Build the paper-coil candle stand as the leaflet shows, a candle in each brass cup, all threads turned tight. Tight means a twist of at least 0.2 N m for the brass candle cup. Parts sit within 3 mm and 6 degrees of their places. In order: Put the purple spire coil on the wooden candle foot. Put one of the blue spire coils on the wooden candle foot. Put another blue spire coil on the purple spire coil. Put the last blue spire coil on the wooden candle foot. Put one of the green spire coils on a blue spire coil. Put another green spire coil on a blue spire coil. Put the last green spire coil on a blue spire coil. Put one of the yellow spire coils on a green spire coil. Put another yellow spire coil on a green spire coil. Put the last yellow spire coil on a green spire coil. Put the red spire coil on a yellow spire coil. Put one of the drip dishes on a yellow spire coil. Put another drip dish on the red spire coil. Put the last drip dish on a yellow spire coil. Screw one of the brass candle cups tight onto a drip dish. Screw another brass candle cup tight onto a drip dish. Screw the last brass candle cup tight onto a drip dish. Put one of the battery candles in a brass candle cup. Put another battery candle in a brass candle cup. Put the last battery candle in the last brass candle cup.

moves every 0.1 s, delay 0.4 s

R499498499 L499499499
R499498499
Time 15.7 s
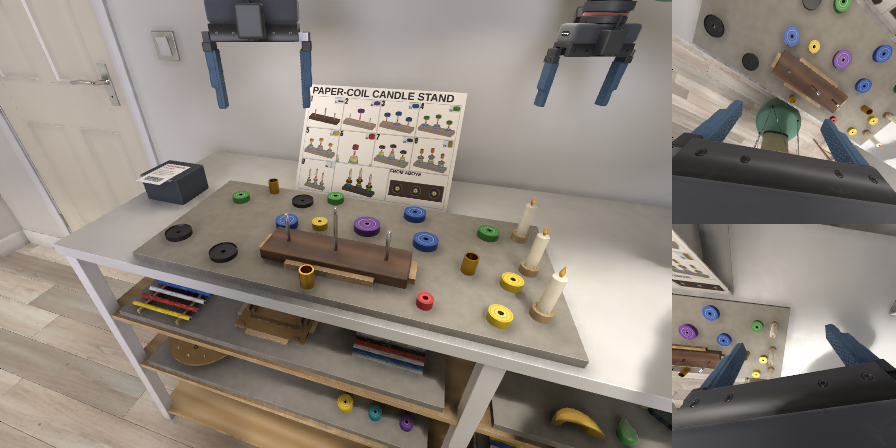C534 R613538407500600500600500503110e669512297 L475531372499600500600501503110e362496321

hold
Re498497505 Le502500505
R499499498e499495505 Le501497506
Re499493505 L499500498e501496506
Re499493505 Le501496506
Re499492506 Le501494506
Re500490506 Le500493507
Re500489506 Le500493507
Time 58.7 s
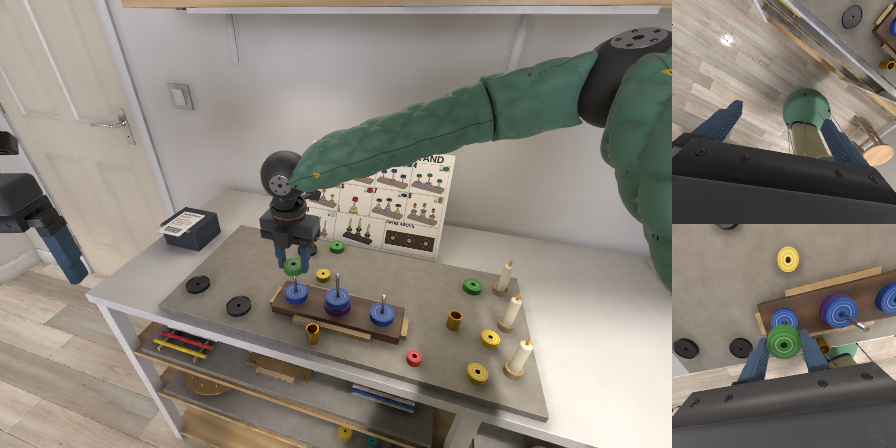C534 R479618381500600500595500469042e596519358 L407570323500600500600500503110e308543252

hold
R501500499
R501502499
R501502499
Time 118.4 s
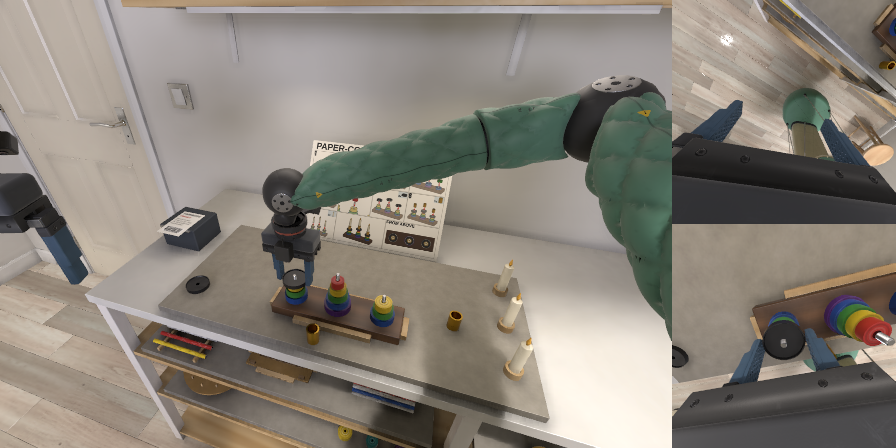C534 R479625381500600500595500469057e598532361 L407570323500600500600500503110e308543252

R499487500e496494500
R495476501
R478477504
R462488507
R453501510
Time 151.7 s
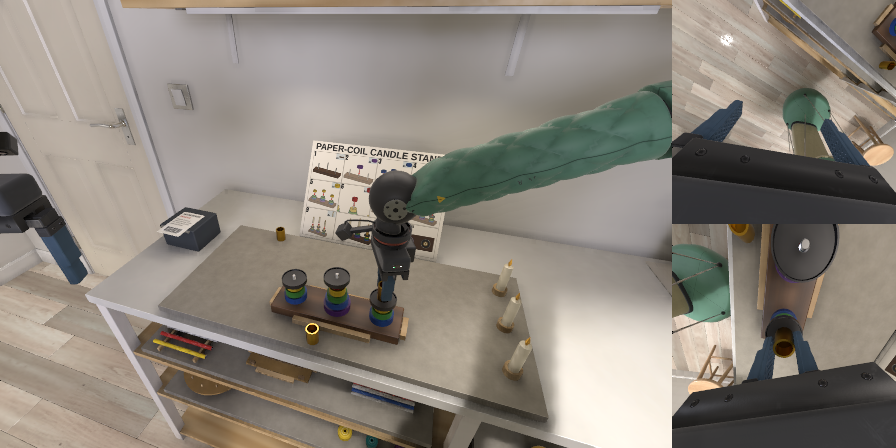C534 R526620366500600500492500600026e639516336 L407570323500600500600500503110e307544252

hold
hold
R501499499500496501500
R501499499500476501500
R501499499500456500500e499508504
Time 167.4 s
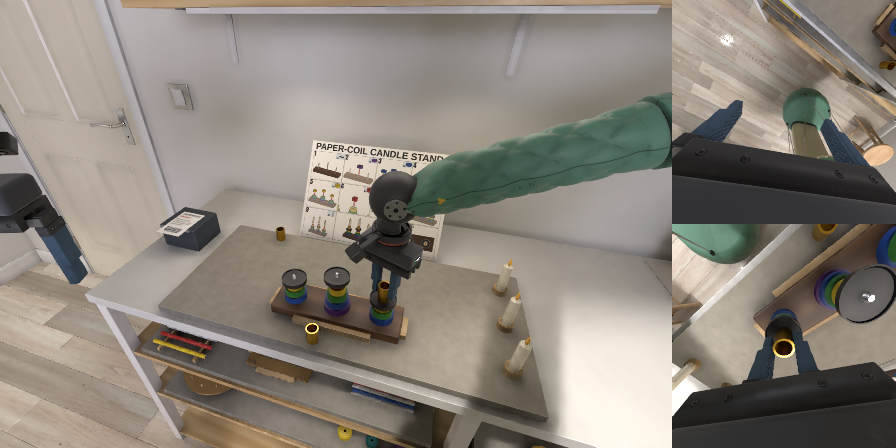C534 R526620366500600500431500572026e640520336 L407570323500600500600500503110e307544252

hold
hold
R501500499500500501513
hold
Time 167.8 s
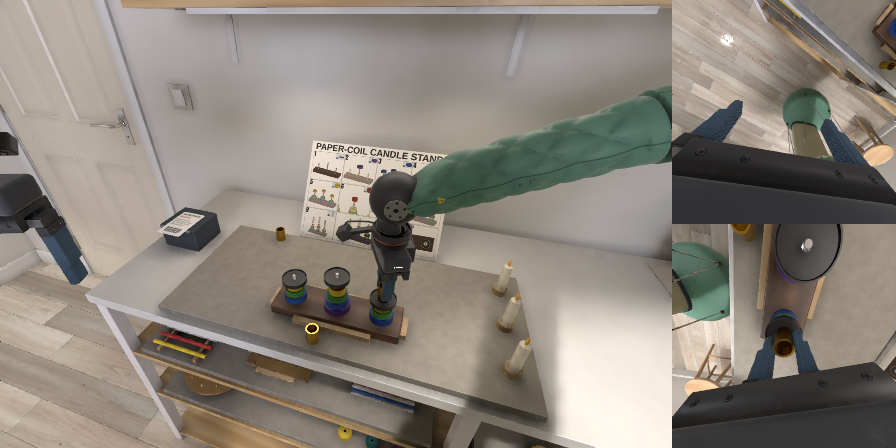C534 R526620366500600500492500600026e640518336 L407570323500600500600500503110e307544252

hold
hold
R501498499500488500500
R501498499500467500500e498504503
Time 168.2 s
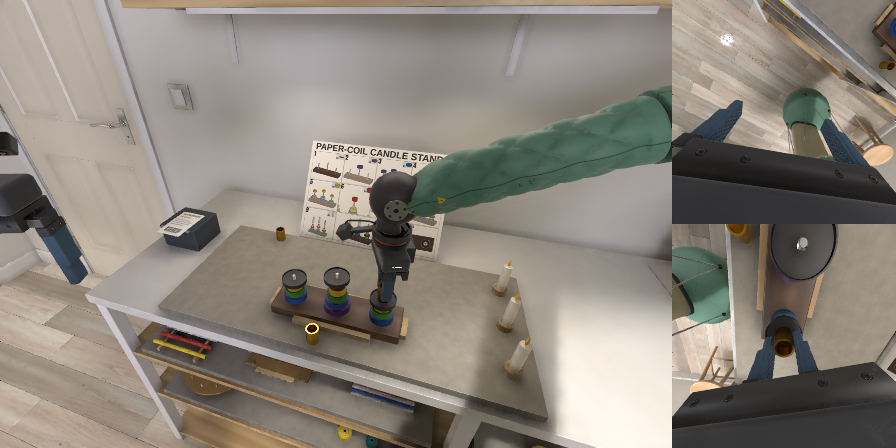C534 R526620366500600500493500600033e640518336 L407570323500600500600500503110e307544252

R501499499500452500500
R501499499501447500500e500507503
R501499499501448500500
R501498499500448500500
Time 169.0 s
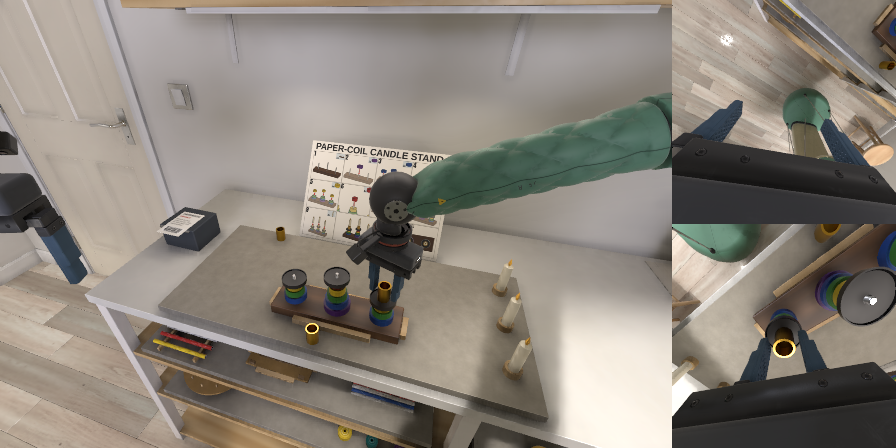C534 R526620366500600500416500554039e641521336 L407570323500600500600500503110e307544252

R501499499500448501500e499508503
R501499499501449500500
R501498499501447500500e499506503
R501499499500447500500
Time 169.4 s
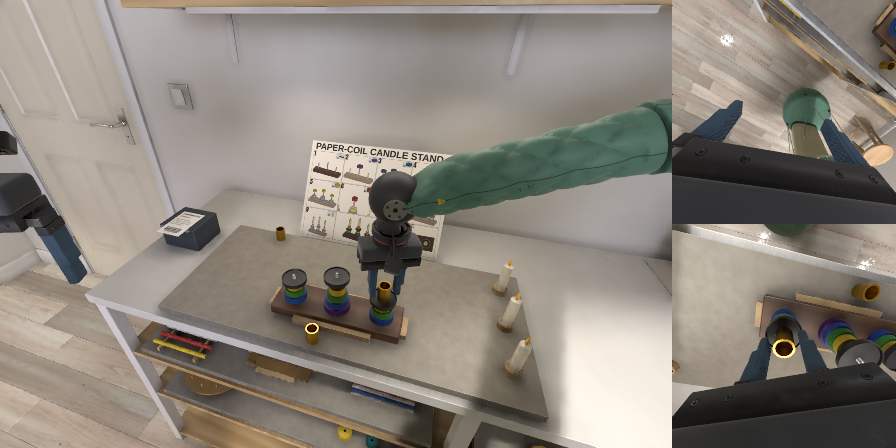C534 R526620366500600500403500477039e642523336 L407570323500600500600500503110e307544252

R501499499500448500500e499506503
R501500499500448500500
R501499499500448501500e499506502
R501499499500448501500
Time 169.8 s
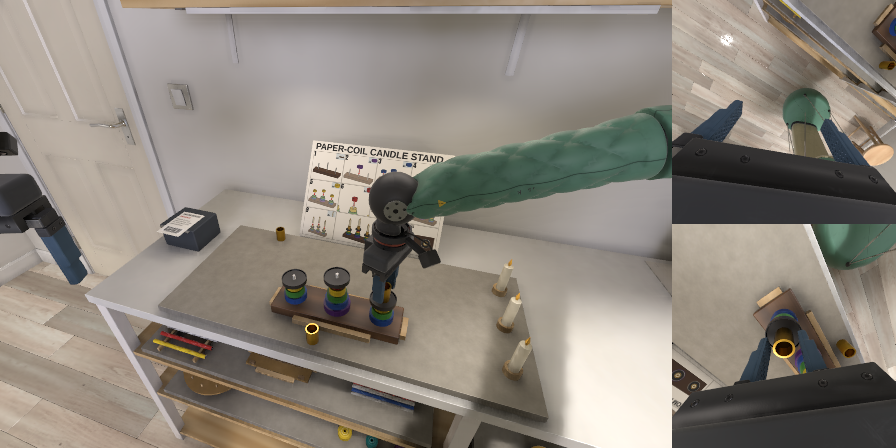C534 R526620365500600500448500415039e643526337 L407570323500600500600500503110e307544252

R501498499500447500500e499506503
R501499499500448500500
R501499499500448500500e498505503
R501499499500449500500
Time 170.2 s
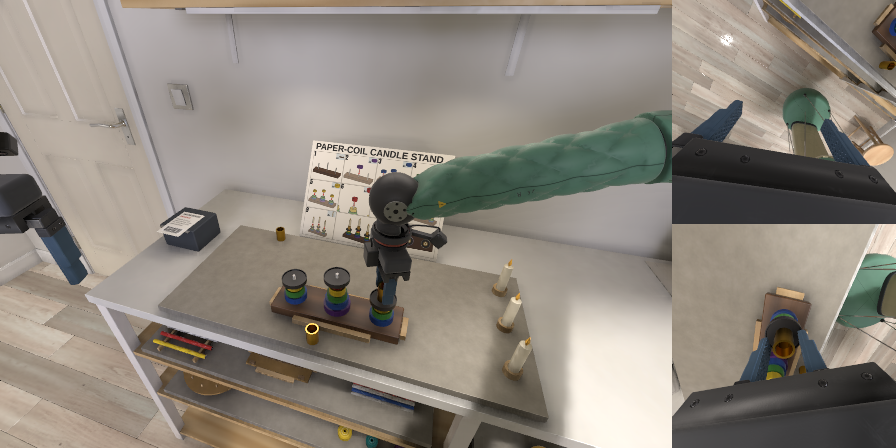C534 R526620366500600500524500403039e643528337 L407570323500600500600500503110e307544252

R501499499500459500500
R501499499500481500500
hold
Re497497502
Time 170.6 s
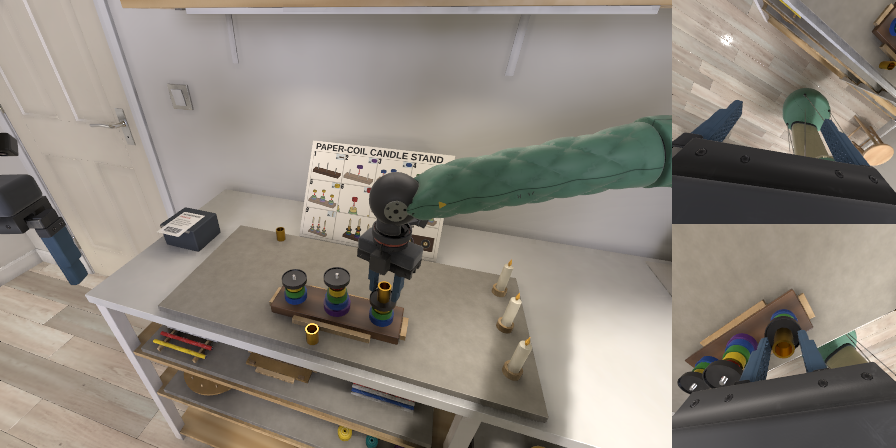C534 R526620366500600500586500449039e644530337 L407570323500600500600500503110e307544252

R501499499500500500461
hold
hold
hold
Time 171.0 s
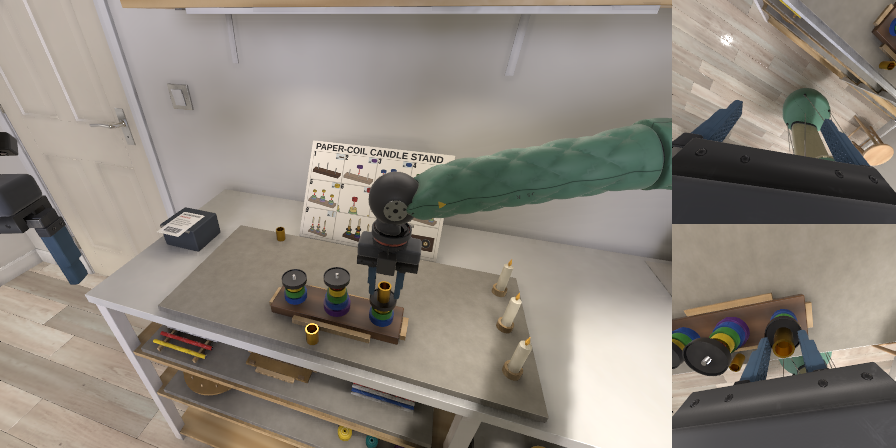C534 R526620365500600500596500474039e644531337 L407570323500600500600500503110e307544252

hold
hold
R501499499500512500500
R501499499500533500500
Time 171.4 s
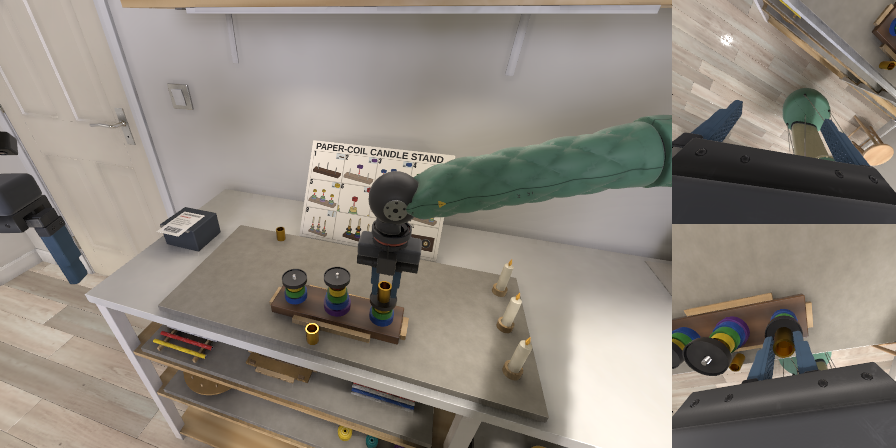C534 R526620366500600500596500474026e644530337 L407570323500600500600500503110e307544252

R501499499500547500500e497498502
R501499499500552500500
R501499499500552500500e497497502
R501499499500553500500
R501499499500553500500e497497502
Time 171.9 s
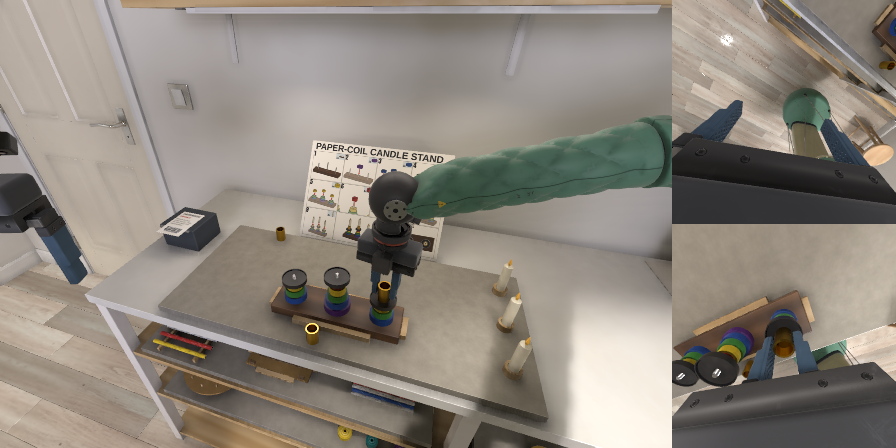C534 R526620366500600500583500444026e644530337 L407570323500600500600500503110e307544252

R501499499500553500500
R501499499500553500500e496496502
R501499499500552500500
R501499499500552500500e494497503
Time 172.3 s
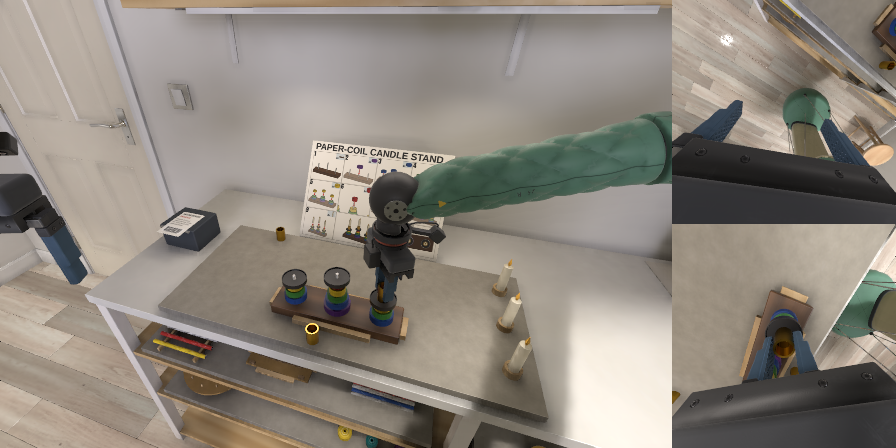C534 R526620366500600500519500402026e644529337 L407570323500600500600500503110e307544252

R501499499500552500500
R501499499500552500500e494497503
R501499499499553500500
R501499499499552500500e493495503
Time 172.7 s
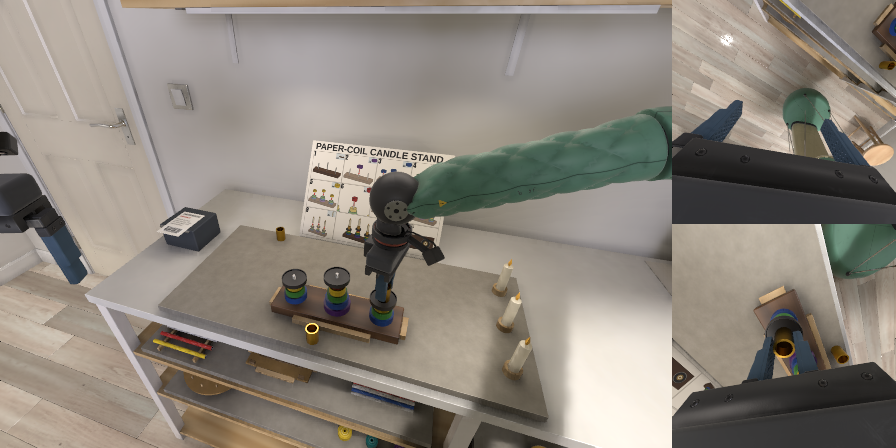C534 R526620366499600500442500418026e643526336 L407570323500600500600500503110e307544252

R501499499500552500500
R501499499500553500500e495496502
R501499499500552500500
R501499499500552500500e494496503
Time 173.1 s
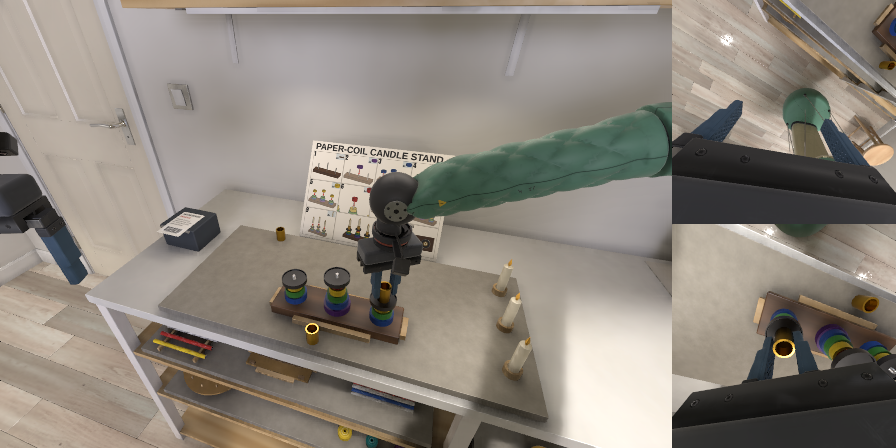C534 R526620366500600500401500483026e642525336 L407570323500600500600500503110e307544252

R501499499500552500500
R501499499500554500500e495493502
R501499499500552500500
R500499499500541501500
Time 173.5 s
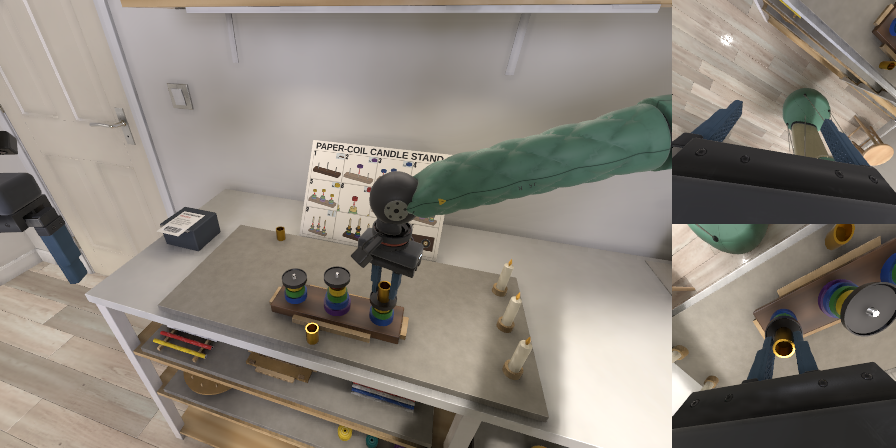C534 R526620366500600500414500551026e641521336 L407570323500600500600500503110e307544252

R500498499500520501500
hold
hold
hold
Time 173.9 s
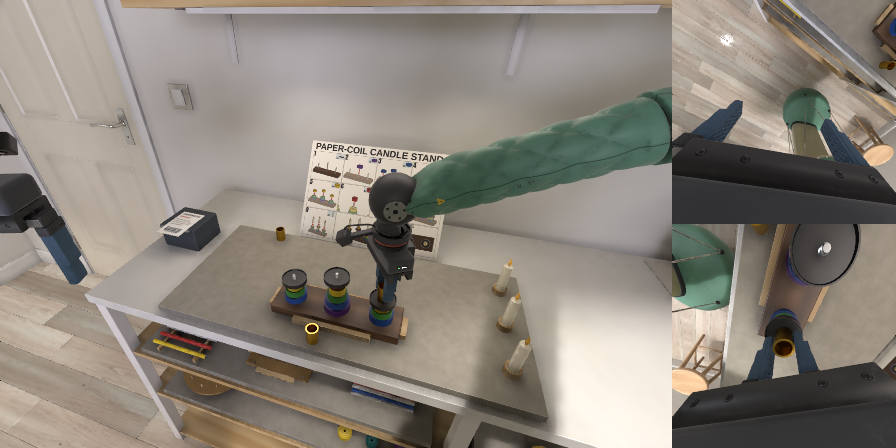C534 R526620365500600500483500599027e640518336 L407570323500600500600500503110e307544252

R501498500500500500516
hold
R501499499
hold
hold
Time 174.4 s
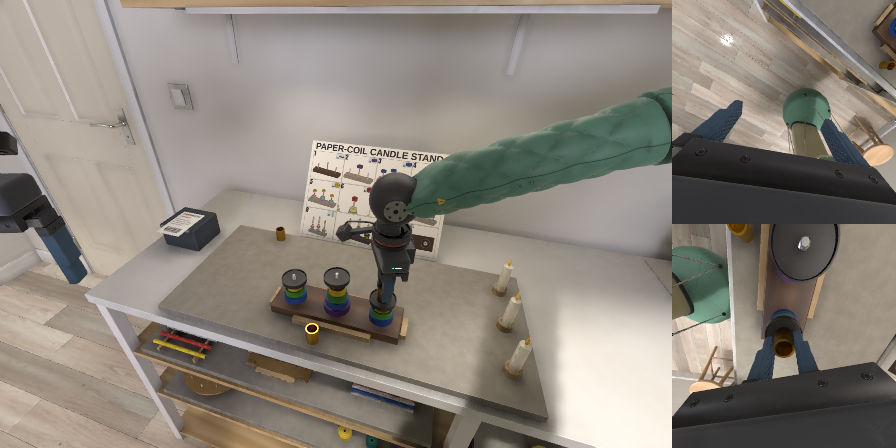C534 R526620365500600500493500600026e640518336 L407570323500600500600500503110e307544252

hold
R501499499500477500500e498502503
R501499499500454500500
R501498499500447500500e500508503
R501499499501446501500
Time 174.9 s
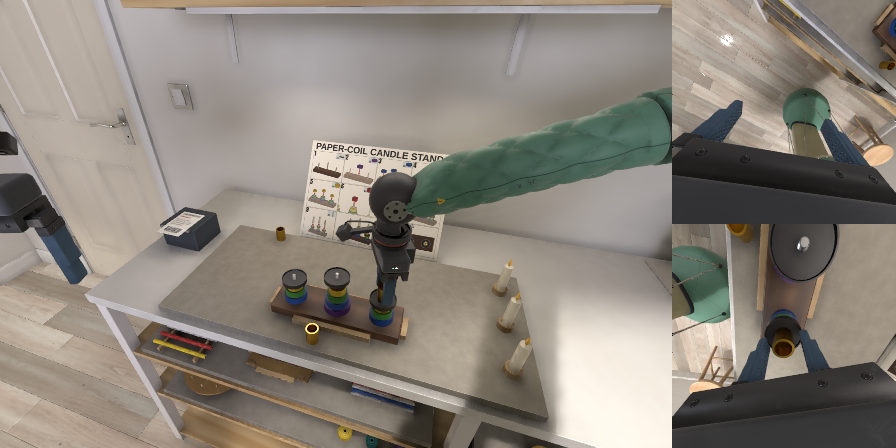C534 R526620365500600500493500600042e640518336 L407570323500600500600500503110e307544252

R501499499501445501500e502508502
R501499499500446500500
R500498499500446500500e498507504
R501499499500449500500
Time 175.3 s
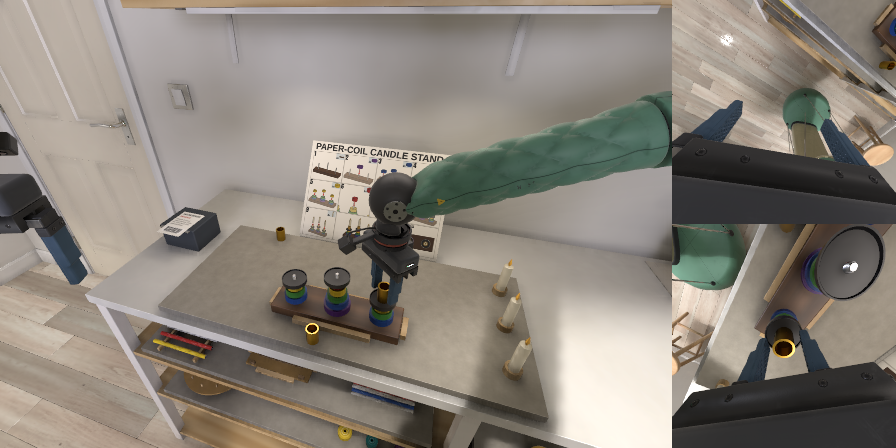C534 R526620365500600500442500582042e640520336 L407570323500600500600500503110e307544252

R501499499501469500500
R501499499500489500500
hold
R501499499500500500460
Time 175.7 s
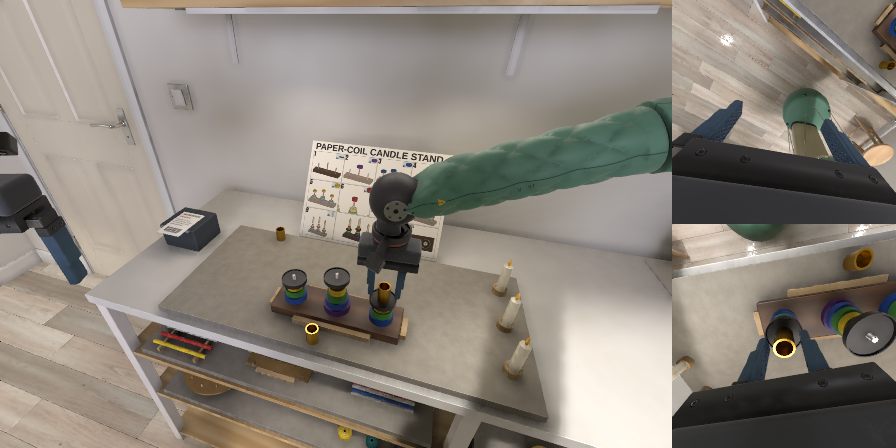C534 R526620365500600500401500513042e641523336 L407570323500600500600500503110e307544252

R501499499501501500460
R501499499500501500460
R501499499500500501500
R501499499500500501474
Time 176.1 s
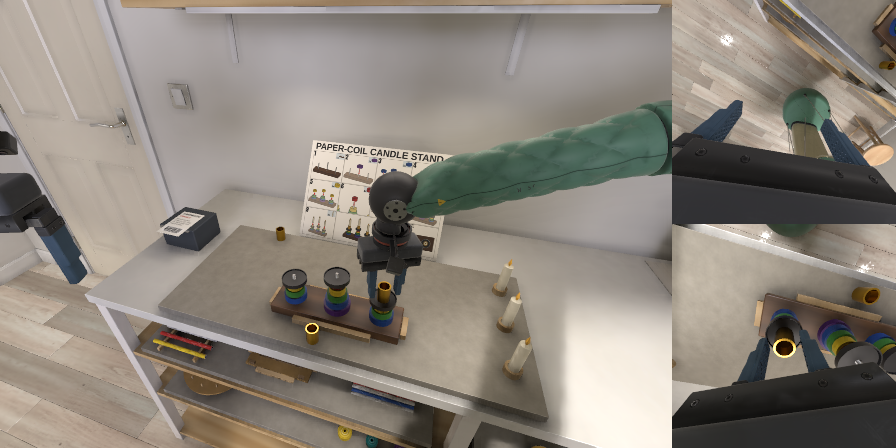C534 R526620365500600499401500484042e642524336 L407570323500600500600500503110e307544252

R501499499500500500500
R501499499500504500500
R501499499500523500500e497496502
R501499499500544500500
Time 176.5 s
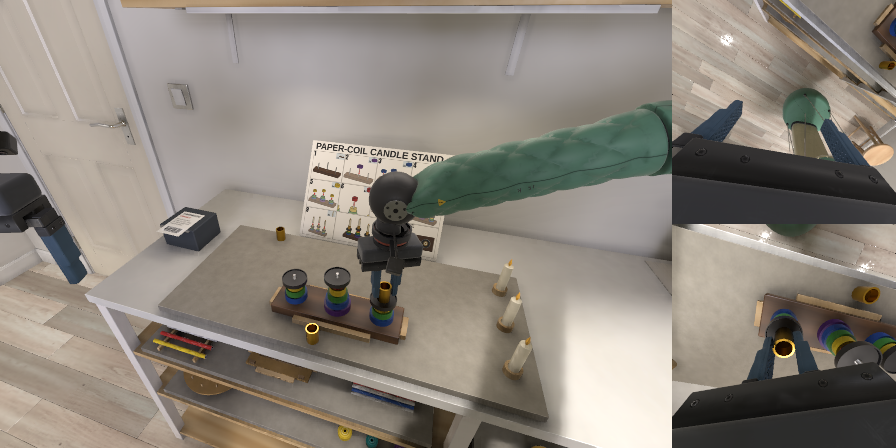C534 R526620365500600500401500485026e642524336 L407570323500600500600500503110e307544252

R501499499500552500500e496495502
R501499499500555500500
R501499499500556500500e495495502
R500499499500555500500
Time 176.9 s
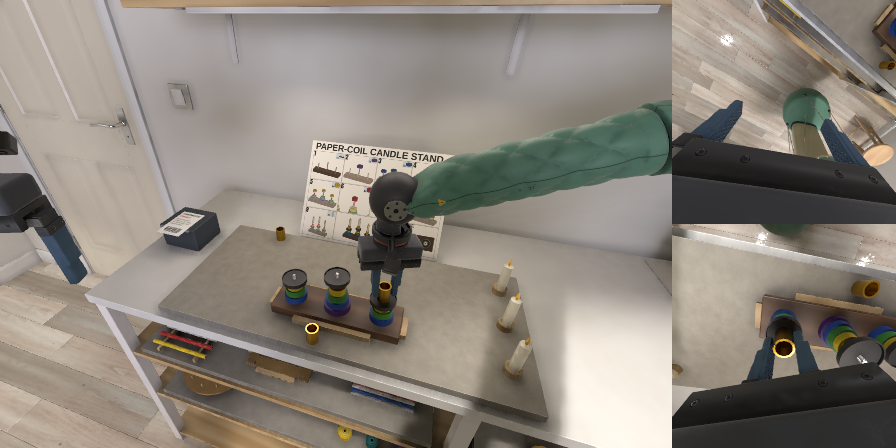C534 R526620365500600500400500500027e642523336 L407570323500600500600500503110e307544252

R501498499500554500500e495495502
R501499500500552500500
R500499500500533500500
R500498500
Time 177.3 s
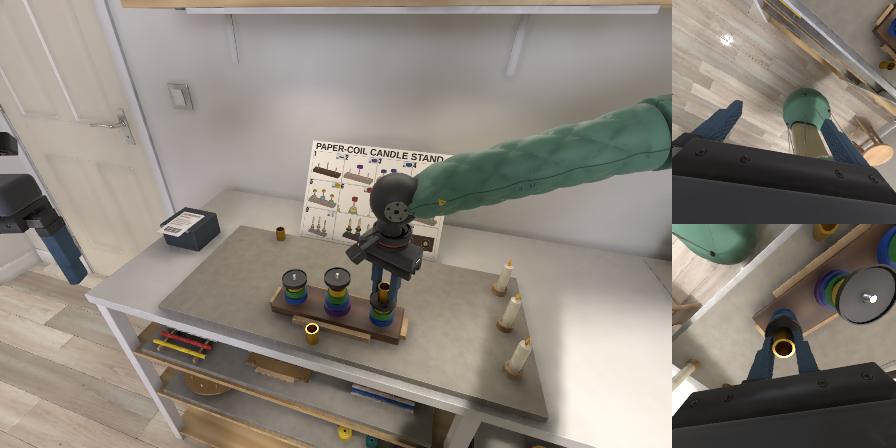C534 R526620365499600500431500572026e641521336 L407570323500600500600500503110e307544252

hold
hold
R501498500500501500516
hold
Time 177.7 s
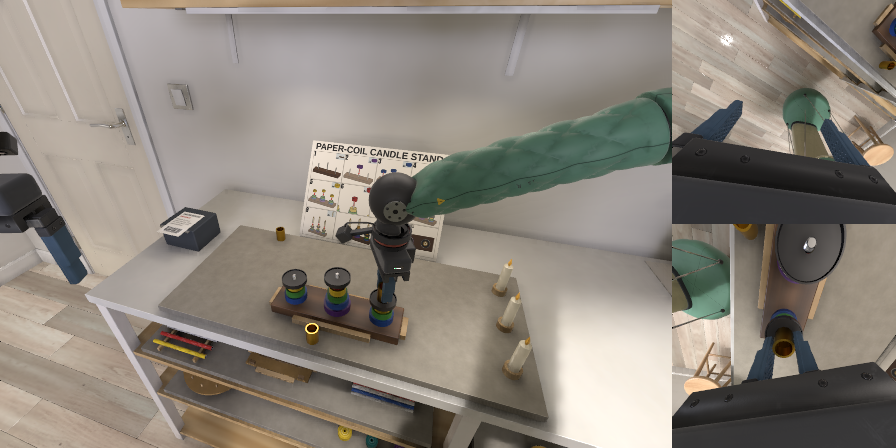C534 R526620365500600500491500600027e640518336 L407570323500600500600500503110e307544252

hold
R501499499
hold
hold
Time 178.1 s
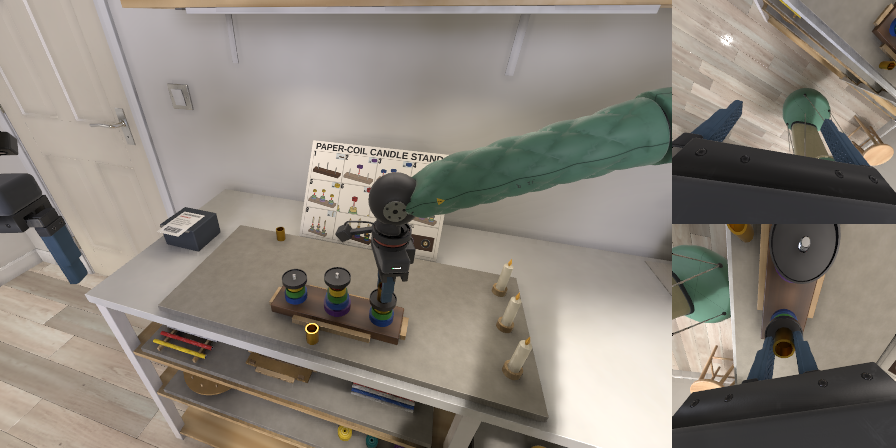C534 R526620366500600500493500600036e639518336 L407570323500600500600500503110e307544252

R501499499500476501500e499503502
R501499499500453501500
R501499499501446500500
R501499499501445500500e501507503
R501499499500445500500
R501499499500445500500e498508504
